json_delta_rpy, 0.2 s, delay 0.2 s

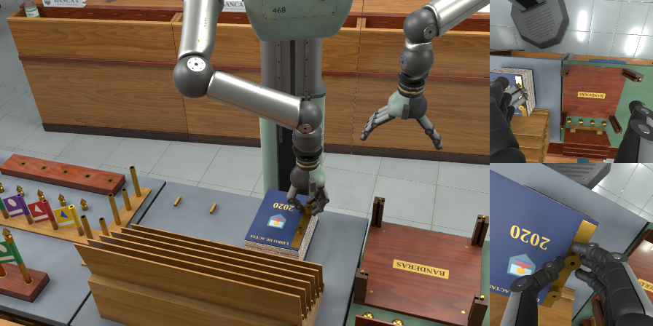R 449 -14 115, 1 0 -100, -12 99 0, 19, tips 0 -18 145, 23 10 144, 0 20 147, -23 11 145. L 427 225 302, -2 -4 -100, 38 92 -4, 126, tips 0 93 134, 23 -90 136, 0 -91 136, -23 -91 135. Base. Camera 1560 -166 1165, -78 -1 -62, 4 100 -6

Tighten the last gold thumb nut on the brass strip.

{"right": {"position": {"x": -0.1, "y": 1.1, "z": -0.9}, "rotation": {"roll": 0.6, "pitch": 0.0, "yaw": -23.8}, "grip": 0.03}}
